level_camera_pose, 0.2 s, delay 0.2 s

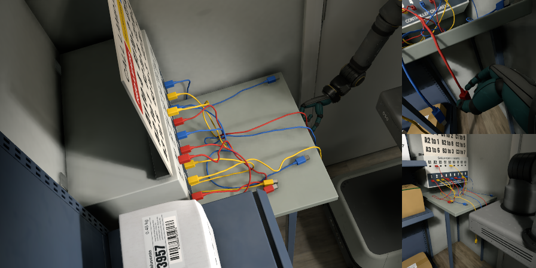R 151 1151 713, -27 44 -86, -95 4 32, 13, tips 12 21 104, 13 57 105, 5 37 62. Base. Camera 1883, -14 84 53, 99 17 0
R538788428473544414405504532013t500500500i500500500m500500500 B500500500

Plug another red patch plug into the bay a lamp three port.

R538788428470544415406502534012t500502500i499499500m500500499
